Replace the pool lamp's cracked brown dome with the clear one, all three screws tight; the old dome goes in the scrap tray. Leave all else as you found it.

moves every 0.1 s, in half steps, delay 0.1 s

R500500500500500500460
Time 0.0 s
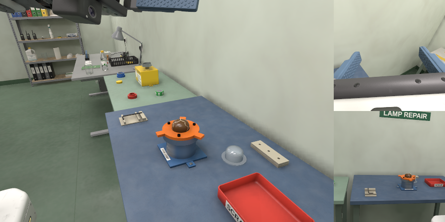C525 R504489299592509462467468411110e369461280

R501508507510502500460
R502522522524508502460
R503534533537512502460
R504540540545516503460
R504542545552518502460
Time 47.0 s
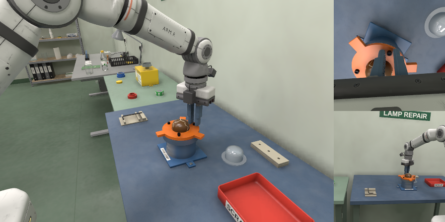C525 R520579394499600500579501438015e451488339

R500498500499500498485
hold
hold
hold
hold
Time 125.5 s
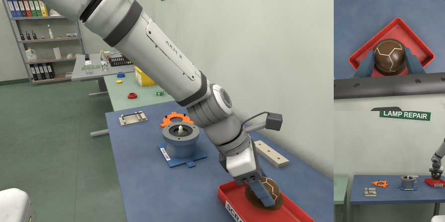C525 R551590329555582485473500404054e454479315

R500540500
R499524498
R499518498
hold
hold
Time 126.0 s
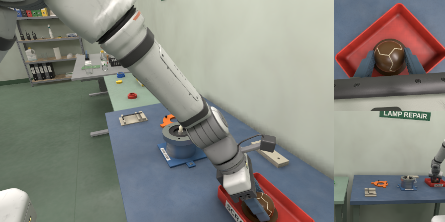C525 R551599329555582485473500404054e457482316

hold
hold
hold
R500500500500500500520
hold
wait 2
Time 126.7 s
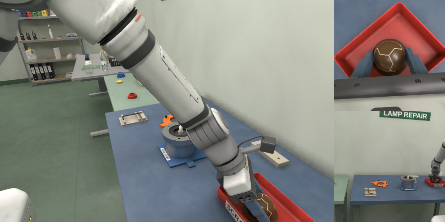C525 R551599329555582485473500404069e458482316

hold
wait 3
R500482500
R500452500
R498420507498496501500
R496402518501492504500
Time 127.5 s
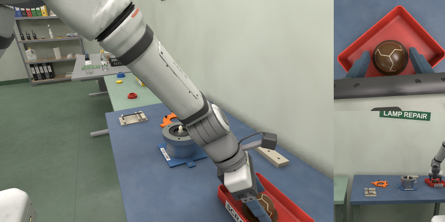C525 R551593329555582485473500404074e453479314

R497404545502488506500
R496424579502486509500
R493444605501484507500
R493452615501484507500
R495462613501484507500
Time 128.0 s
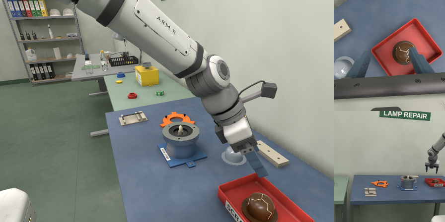C525 R550573346552585491484500401074e446475318

R494482616502484509500
R494516609502484509500
R494546596501484507500
R495560575501486507500
R497554558501490504500
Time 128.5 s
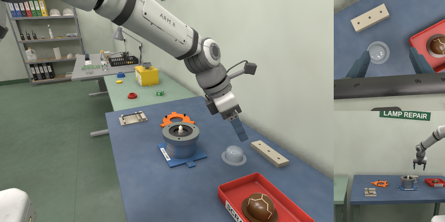C525 R548575372547588498498499400074e450482329

R498534537501494502500
R496514518
hold
hold
hold
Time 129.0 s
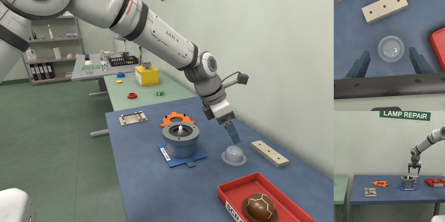C525 R547581379546589500502499400074e452485332

hold
hold
hold
R502498499
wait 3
R502530499
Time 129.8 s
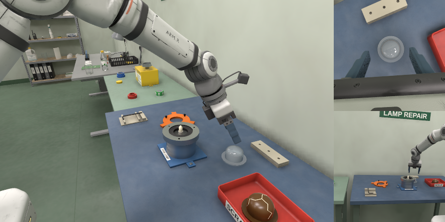C525 R547581379546589500502500400074e452485332

R505560496
R512580496
R519574498
R517558499
R513540500
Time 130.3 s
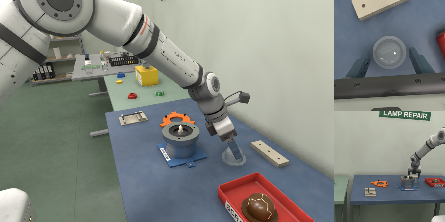C525 R551597378545589500502499400074e459493335

R506520501
hold
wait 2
R500498500500500500478
hold
hold
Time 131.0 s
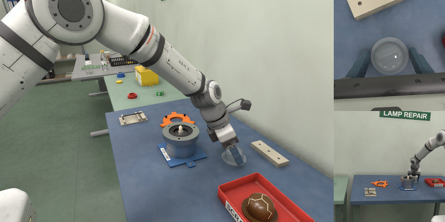C525 R551600378546589500502500400074e460494336

hold
hold
hold
hold
hold
R499478498
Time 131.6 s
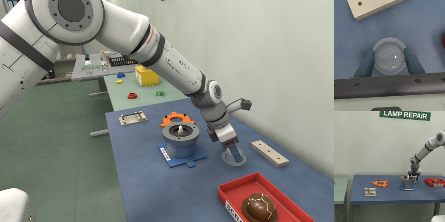C525 R551600378546589500502500400054e460494336

R497452500
R490416503500496500500
R481396508501492502500
R466386511501490502500
R451390513500490500500
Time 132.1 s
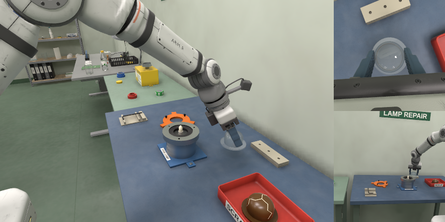C525 R548580380545589503506500400054e452484332

R431408519500488500500
R412430523500488500500
R394464530500488500500
R385490531500488500500
R385508531498488501500
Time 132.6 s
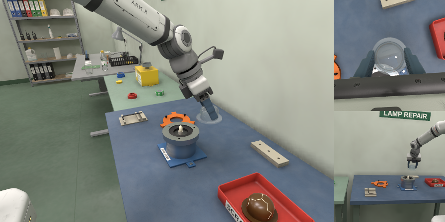C525 R525565386545589507516500401054e434472327

R395516528498490501500
R429532520
R465546510501498502500
R491548502
R497534500
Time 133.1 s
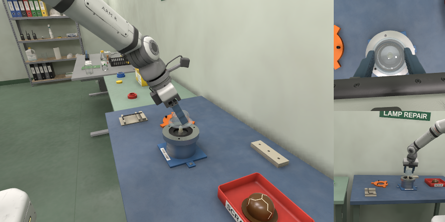C525 R509574390544589509521500402054e429470328

R497516500
R500506500
hold
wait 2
R500502500
R503506500
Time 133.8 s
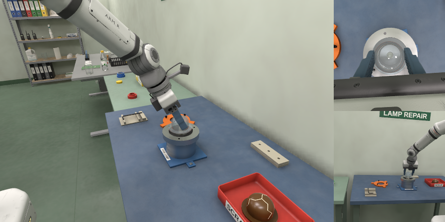C525 R509576390544589510521500402054e429470329

R503510500
R502510499
R500508500
R500508500
R500508500
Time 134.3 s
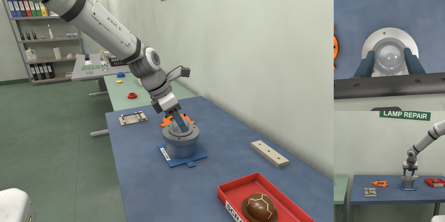C525 R510578390544589509521500402054e431471330

R499508498
R499508498
R500508500
R500500500
hold
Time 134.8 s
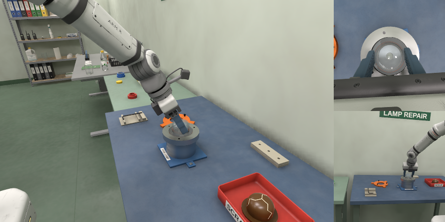C525 R510579390544589510521500402054e431472330

hold
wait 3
R500500500500500500512
hold
hold
hold
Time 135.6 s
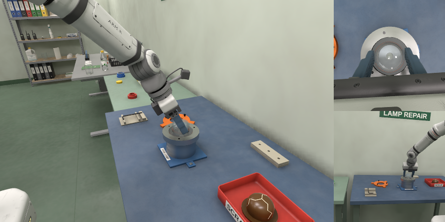C525 R510579390544589510521500402065e431472330

hold
hold
R497494500
R485470497
R470444501498498501500
R460438534497490510500
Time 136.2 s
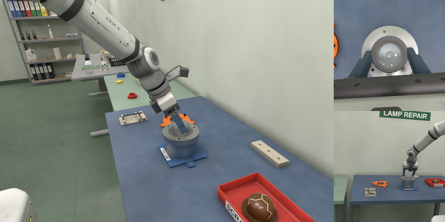C525 R507574390544589509521500402066e428469328

R459452575495480519500
R464476610491474527500
R467492620489472529500
R470520617488470530500
R474548607488470530500
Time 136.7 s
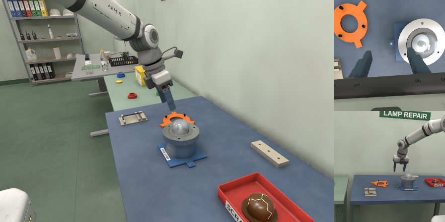C525 R498569414522597509541499409066e431477340

R477568594487472528500
R478572583487474525500
R483562566490478520500
R489548547491484515500
R494524525496492508500
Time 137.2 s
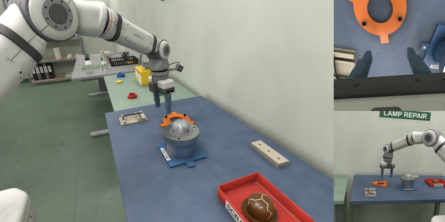C525 R493585433501600500560499420066e441498360

hold
hold
hold
hold
hold
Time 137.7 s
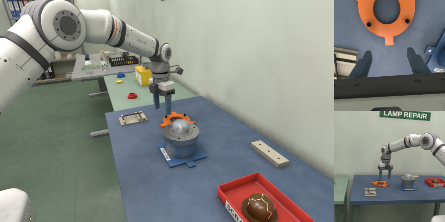C525 R492586435500600500560500420066e441500361

R500528500500500500468
R500556500
R500574500500502500500
R500566500
R500550500
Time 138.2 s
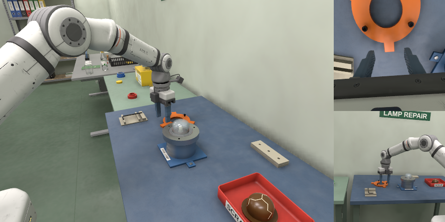C525 R492598435500600500560500420046e443504363

R500532500
R500518500
R500510500
R500504500
hold
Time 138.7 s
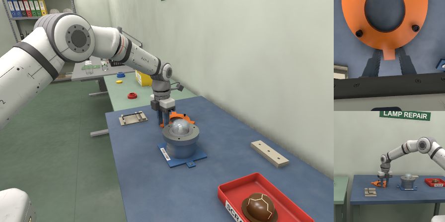C525 R493603435500600500560500420034e444506364

hold
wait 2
R501498502500500500466
R505498503
hold
hold
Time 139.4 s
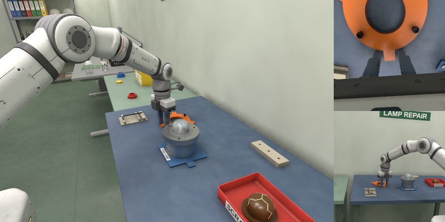C525 R493603435500600500560500420024e444507365

hold
hold
hold
hold
hold
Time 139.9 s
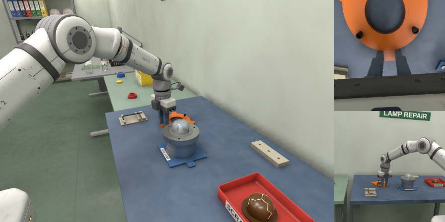C525 R493603435500600500560500420022e444507365

R498500501
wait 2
R500496500
R500494500
R500488500
R500484500
R500478500
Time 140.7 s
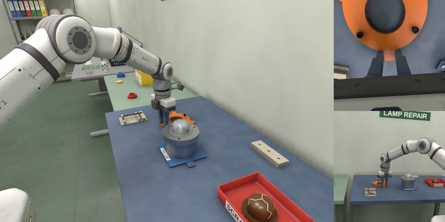C525 R493602435500600500560500420022e444507364

R500478500
R501482502
R500490500
R500496500
hold
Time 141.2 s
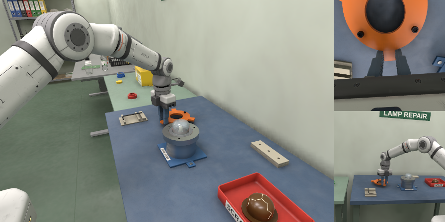C525 R493599435500600500560500420022e443505364

hold
hold
R500482500
R500464497
R500442487500502497500
R498432471500506497500
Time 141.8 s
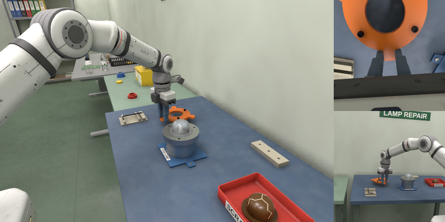C525 R493593434500600499559500420022e443503362

R498428458502508499500
R498432448500510500500
R498434446500510500500
R497434444500512500500
R498434443500512500500
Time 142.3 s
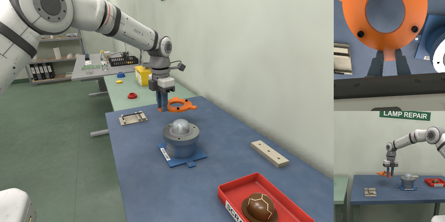C525 R493576422500600500552500415022e439488351

R498438443500512500500
R499446437499512498500
R497458428500512497500
R497474421502510499500
R497488418500510500500
